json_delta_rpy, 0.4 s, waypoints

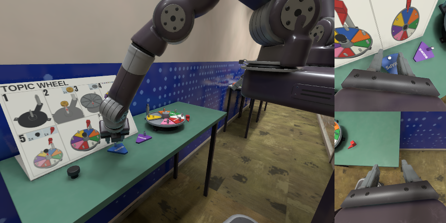R 479 -315 186, 54 31 -78, 50 -87 0, 62. L 448 472 46, 64 -13 -76, -20 -98 0, 40. Base. Camera -139 621 361, 78 -53 -32, -55 -83 3

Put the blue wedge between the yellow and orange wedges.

{"right": {"position": {"x": 0.2, "y": 0.2, "z": 0.0}}, "left": {"position": {"x": 3.2, "y": -1.1, "z": -17.7}, "grip": 0.00}}
